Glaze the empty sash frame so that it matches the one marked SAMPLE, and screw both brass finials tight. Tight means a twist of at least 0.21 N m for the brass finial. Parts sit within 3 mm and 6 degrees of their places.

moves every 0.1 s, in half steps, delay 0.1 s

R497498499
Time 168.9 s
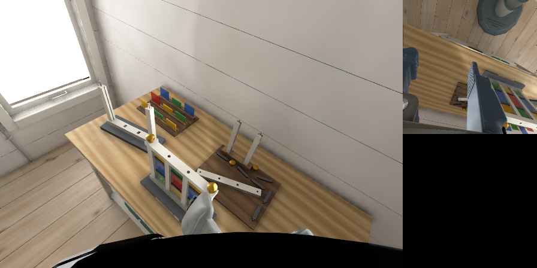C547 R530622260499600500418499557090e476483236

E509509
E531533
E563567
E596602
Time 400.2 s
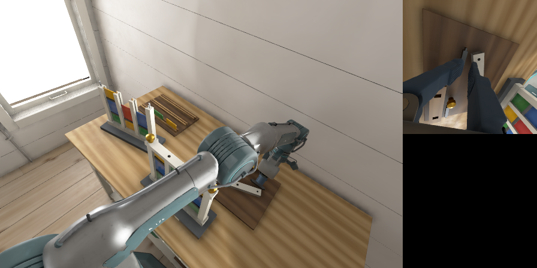C547 R581677356477594473438465430014e523586320

hold
R494496500
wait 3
R496514498
R496530498
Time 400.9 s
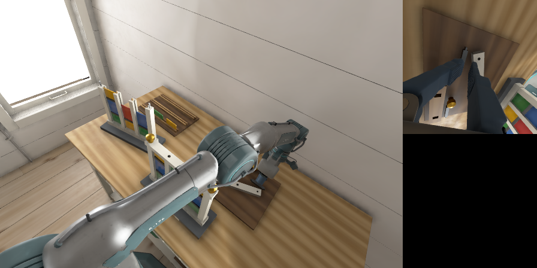C547 R580677356477594473438465430014e522585320

R496540498
R497534500
R496526498
R497516500
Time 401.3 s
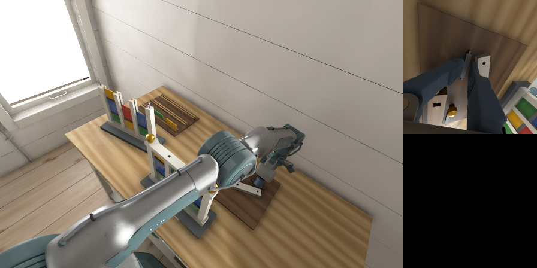C547 R580685356477593473439464430014e523590320

R497506500
hold
R496500498
R496500498500500500503
R496500498500500500503
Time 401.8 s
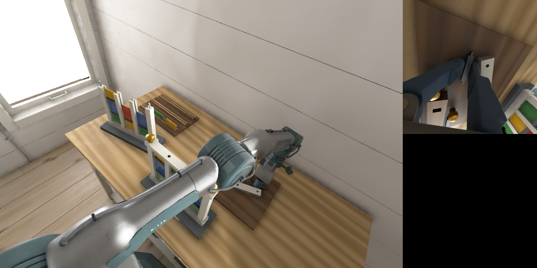C547 R580687356477594473438465430014e523592320

R496500498500500500503
R496500498500500500503
hold
hold
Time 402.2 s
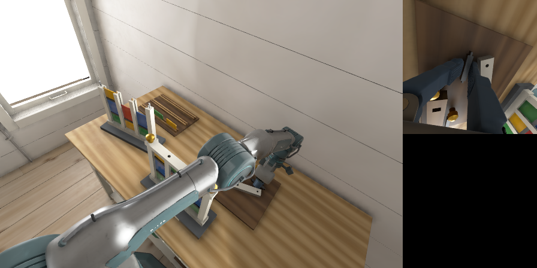C547 R580687356477594474438465429015e523592320

hold
hold
R496500498500500500493
hold
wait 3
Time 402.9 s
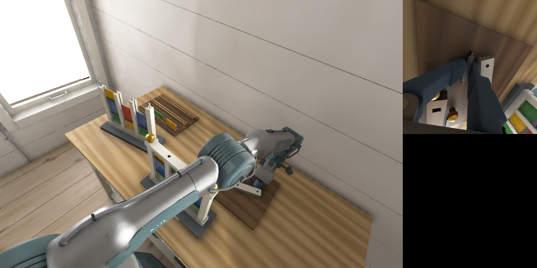C547 R580687356477594474439465429010e523592320

R496500498499500498497
hold
hold
R496476498500500500500
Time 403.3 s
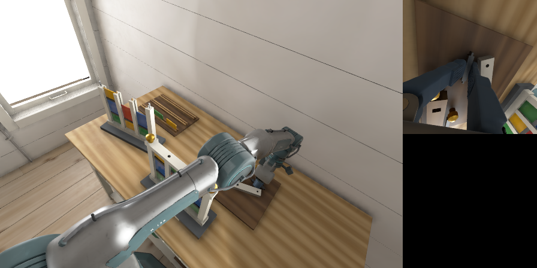C547 R580687356477594473438465429010e523592320

R489452502
R461428513500498500500
R426422527500496500500
R401424538500494500500
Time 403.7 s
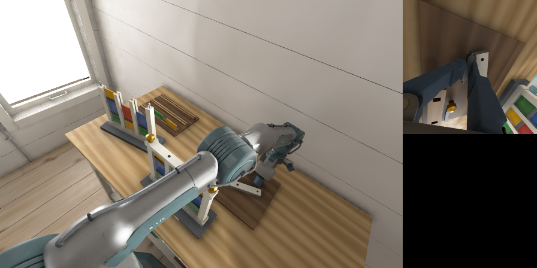C547 R578680357477594473439465429010e521584321

R392430542500494500500
R390434542498496501500
R387434542498496501500
R389436543500496503500
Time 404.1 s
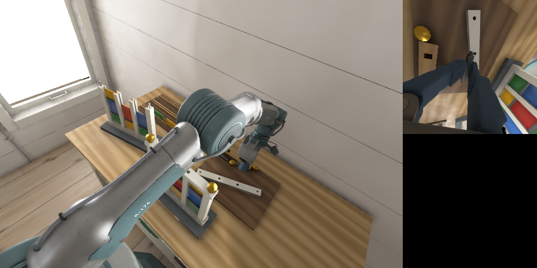C547 R557666365479594472441465427010e509562324

R387434544500494503500
R389434543
R387434543498496501500
R389436542498496501500
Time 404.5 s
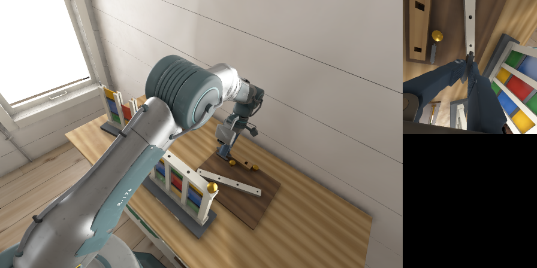C547 R535653374479593471444465425010e495548326

R388436543500494503500
R388434543
R388434542500496503500
R390436542499496503500
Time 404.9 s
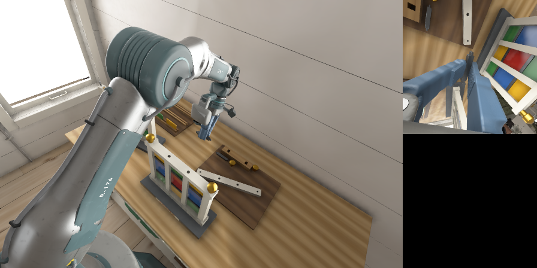C547 R513640382480593470447464423010e481539327

R390436541499494503500
R391436542
R391434542499496503500
R391436541499496503500
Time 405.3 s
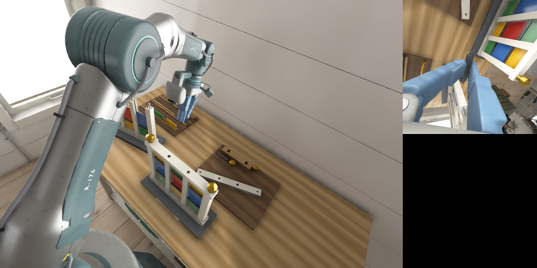C547 R490628391481593469449463422010e469535328

R389440542499494503500
R385450543499494503500
R384462544499494503500
R384478548500494500500
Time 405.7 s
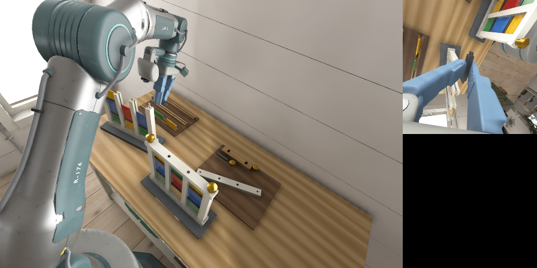C547 R468616400481593467453462420010e458534331

R384496551500496500500
R386516550499496503500
R395530546499496503500
R420532537
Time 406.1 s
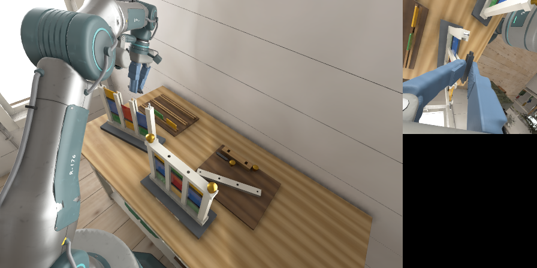C547 R444615411483592466456462419010e448541339

R445524525501498502500
R476512510
hold
R501498497
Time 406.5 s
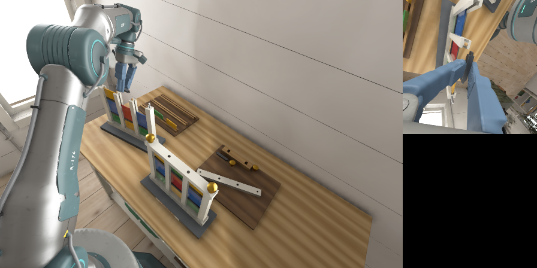C547 R432620417483592465458461418010e442548345

hold
hold
hold
hold
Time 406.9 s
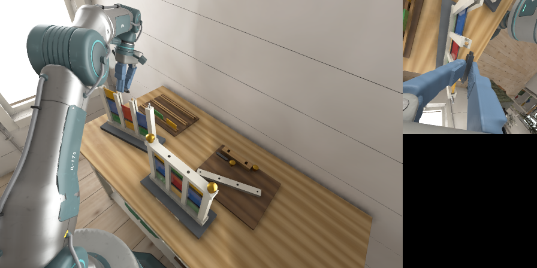C547 R431621417483592466457462418010e442548345

R503498494
R505498493
hold
hold
hold
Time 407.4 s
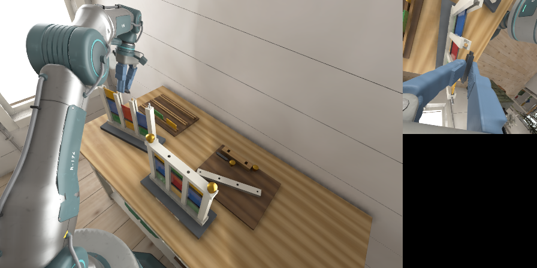C547 R432621417483592466457462418010e443548344

R499510498499500503500
R499524498
R499532498497500504500
R499526498
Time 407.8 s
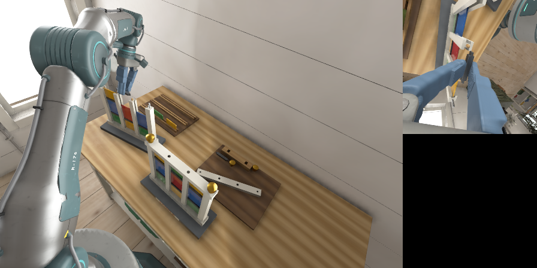C547 R432624417482592465458460418010e443549345

R501522497
R501516497500500500500
R500508496
hold
